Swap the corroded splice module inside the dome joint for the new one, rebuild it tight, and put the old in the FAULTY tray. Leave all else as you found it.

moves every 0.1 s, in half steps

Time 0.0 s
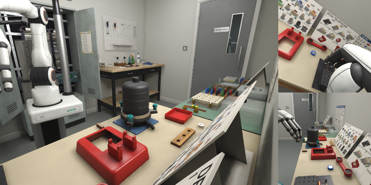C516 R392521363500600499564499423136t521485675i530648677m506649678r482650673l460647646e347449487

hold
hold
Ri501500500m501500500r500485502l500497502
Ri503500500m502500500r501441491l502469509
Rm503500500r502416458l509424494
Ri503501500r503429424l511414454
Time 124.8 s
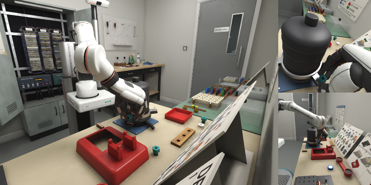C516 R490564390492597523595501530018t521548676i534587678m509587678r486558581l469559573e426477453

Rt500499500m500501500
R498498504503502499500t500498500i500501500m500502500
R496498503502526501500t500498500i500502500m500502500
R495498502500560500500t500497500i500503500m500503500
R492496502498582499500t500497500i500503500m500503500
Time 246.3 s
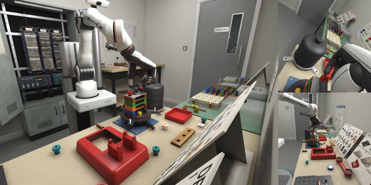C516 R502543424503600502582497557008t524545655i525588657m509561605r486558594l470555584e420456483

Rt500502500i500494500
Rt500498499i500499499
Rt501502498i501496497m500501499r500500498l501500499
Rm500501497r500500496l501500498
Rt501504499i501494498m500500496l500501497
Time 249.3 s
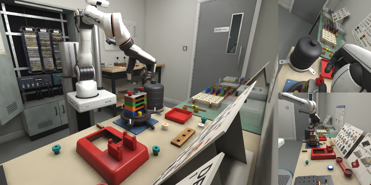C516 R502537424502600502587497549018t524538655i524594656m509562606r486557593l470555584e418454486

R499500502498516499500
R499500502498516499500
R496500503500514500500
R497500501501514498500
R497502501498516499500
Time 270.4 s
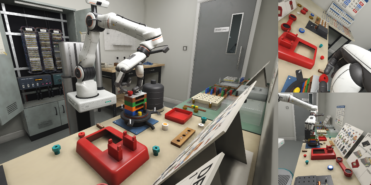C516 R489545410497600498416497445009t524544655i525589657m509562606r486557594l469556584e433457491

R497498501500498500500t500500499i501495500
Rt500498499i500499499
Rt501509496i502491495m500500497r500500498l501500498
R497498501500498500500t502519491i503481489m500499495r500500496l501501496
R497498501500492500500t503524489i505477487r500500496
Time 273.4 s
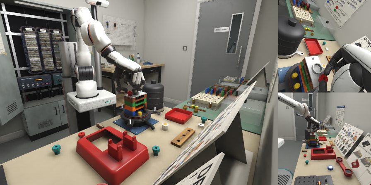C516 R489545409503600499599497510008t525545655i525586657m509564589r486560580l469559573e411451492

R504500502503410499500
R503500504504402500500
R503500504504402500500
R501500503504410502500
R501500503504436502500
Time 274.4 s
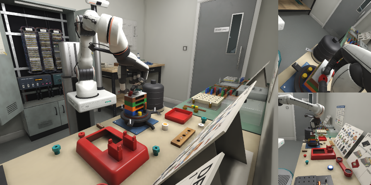C516 R490545410502600502552497585009t525545655i525586657m509564589r486559580l469559573e426466466

Rt500497500i500503500
Rt500495500i500505500
R499498502t499496500i499505500m500498507r500500505l501497503
Rt499499499m500499508r500499505l501497508
Rt499500500m500499508r500498510l501497508
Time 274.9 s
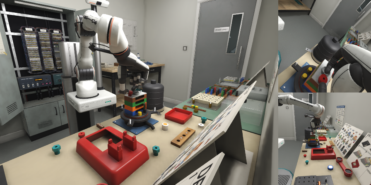C516 R490545410501600503552497585016t525540655i524592657m509563596r486559585l469556578e426466466

R501496503i500500499m500500509l500499503
Rm500499508r500499506l501500502
R499498502t500501500l501500502
Rr500500503
Rm499500501l500500503
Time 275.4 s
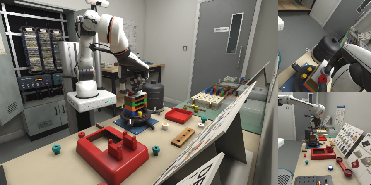C516 R490544410501600503552497585015t524541655i524592656m509562604r486557592l470555582e426466466

R497498501500512500500
R493498501500546500500l500500502
R489496503498578499500
R491496504498592499500
R496496503496598498500
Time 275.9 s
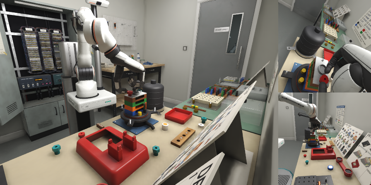C516 R489545410501600502591498542015t524541655i524592656m508562605r486557594l469555584e418457477

R497498501496594498500
R496496503496586498500
R496498503496580498500
R498496504495568497500
R498496504496554500500
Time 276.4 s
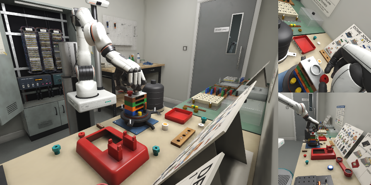C516 R489544410503600500595497470015t524541655i524592656m508562605r486557594l469555584e408449499

R499498502496550500500
R499500502496546500500
R499498502497546501500
R499498502497542501500
R499498502497536501500
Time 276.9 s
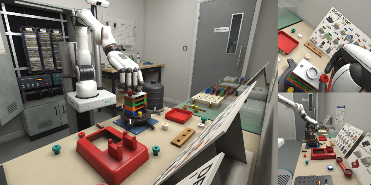C516 R489544410502600498575497434015t524541655i524592656m508562605r486557594l469555584e403448509

R499498502497536501500
R500496500497536501500
R501498503499534502500
R499500502499536502500
R500500500499540502500
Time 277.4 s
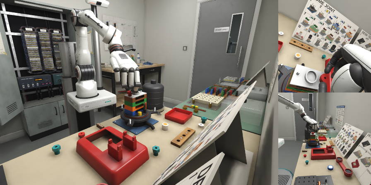C516 R489544410502600498548497412015t524541655i524592656m508562605r486557594l469555584e402448511

R500498500499542502500
R500498500499542502500
R498500499497544501500
R498500499499548502500
R500498500499566502500
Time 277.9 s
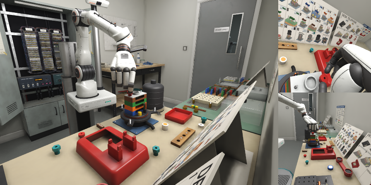C516 R489544410501600497505497400015t524541655i524592656m508562605r486557594l469555584e405448509

R500498500498584504500
R502498501500594504500
R502500501501598503500
R500502500501598503500
R500504500503598504500
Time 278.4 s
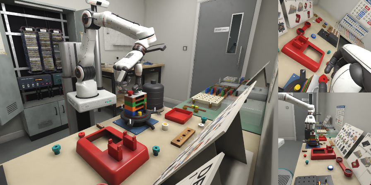C516 R489544410499600496425497433015t524541655i524592656m508562605r486557594l469555584e425453496

R502504501503582504500t500504500i500496500
R499506502503544504500t500505500i501495500
hold
Ri501495500
R497500501500496500500t500497500i500495500
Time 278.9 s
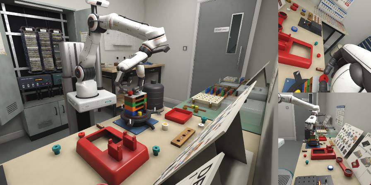C516 R489545410497600498410496457008t525545655i525588657m508561605r486557594l469555584e436459488

Rt500499499i500499499
Rt500502498i500497498m500500499r500500498l501500499
Rt500505498i500496498m500500497r500500497l501501498
R499498502503484499500t500504499r500501497l501501497
R497498501503444499500m500500497r500501498
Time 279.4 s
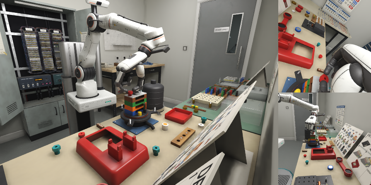C516 R489545410497600499415497447008t524545654i525587656m509561602r486558591l470556582e435459489

R497498501500414500500
R496500503498406499500i501495499r500500499l500500499
R496500503499404497500m500500499
R496500503501404498500
R498502504501410498500t501505499i501495498m500501499r499500498l500500499
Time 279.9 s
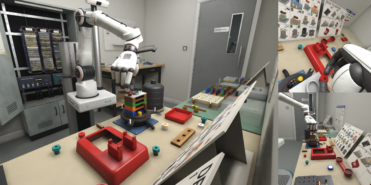C516 R489545410498600497488497401008t524545654i525587657m509561600r486558590l470556581e413450504

R498502504500424496500
R498502504500440496500
R498502504499450497500t501504498i501493497m500500499r500501499l501500499
R498502504499454497500
R498502504501456498500t501505498i501492497m500500498r500501499l501500499
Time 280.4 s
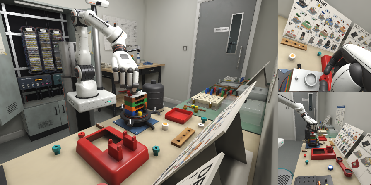C516 R489544410501600497541497409007t525546654i525587657m509562599r486558588l470557579e403448511

R496502503501460498500t500506498i501491497r500501499l500500499
R496502503501464498500t501507498i502490496m500500498r500501498
R496502503501464498500t501507497l500501499
R496502503501464498500t501508497i502489495l501501499
R498502504501464498500m500500499r500500499l501501499
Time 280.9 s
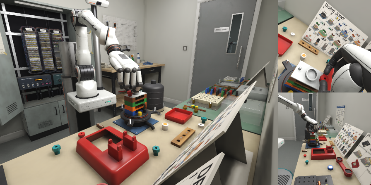C516 R489544410502600497568497426007t525546654i525587657m509562597r486559586l469557578e402448511

R498502504501462498500
R498502504503460499500t501509496i502487494m500500498r500500498l500500499
R499502502503458499500
R499502502501458498500t501511496i502486494l500500499
R498502504501456498500
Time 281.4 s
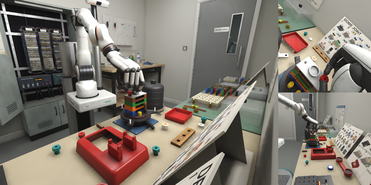C516 R489544410503600498592497460007t524546654i525587657m509562595r486559584l469558576e405449505

R498502504501450498500t502512495i503486493m500501499r499501499l501500499
R499502502503438499500
R499502502503430499500t502513494i503484492m500501498r500501498l501501498
R499500502503422499500
R499500502503410499500t502515494m500500498
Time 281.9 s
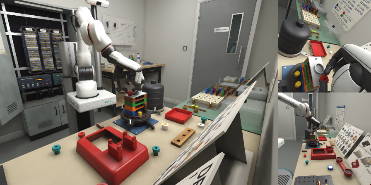C516 R489545410503600499597497523008t524545654i525587657m509563593r486560582l470558575e412452490

R499500502504404500500t502516493i503483491r500501499l500500499
R499500502504406500500
R499500502504416500500
R499500502504452502500t502517492i504482490m500500499r499500498
R499500502504484502500t501512495i502488494r500500499
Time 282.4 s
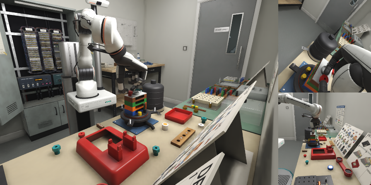C516 R489545410503600501562497579008t525545655i526586657m509563591r486560581l469558574e423463470

R499498502t500503499i500497499m500501500r500500501
Rt500499500i499501500m500500501r500500501
Rt501498500i500502500
R497498501t500497500i499503500
Rt500497500i500503500
